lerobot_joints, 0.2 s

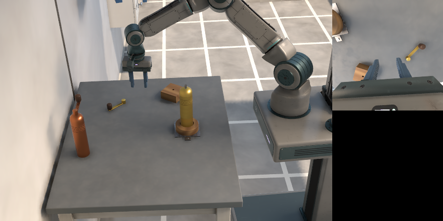R joints 44 50 45 79 -37 66 -72, 633 -180 134, 0 -1 -100, 98 -19 0, 44. Torso joints 549. Base. Camera 596 1477 1175, -3 -81 -58, -100 8 -5
{"j1.pos": 43.6, "j2.pos": 49.8, "j3.pos": 45.3, "j4.pos": 79.5, "j5.pos": -37.2, "j6.pos": 65.9, "j7.pos": -72.3, "grip.pos": 40, "t1.pos": 549.0, "forward.pos": 0.0, "left.pos": 0.0, "turn_left.pos": 0.0}

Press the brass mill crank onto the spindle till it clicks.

{"j1.pos": 41.1, "j2.pos": 58.0, "j3.pos": 43.9, "j4.pos": 68.5, "j5.pos": -40.3, "j6.pos": 67.7, "j7.pos": -81.7, "grip.pos": 40, "t1.pos": 549.0, "forward.pos": 0.0, "left.pos": 0.0, "turn_left.pos": 0.0}
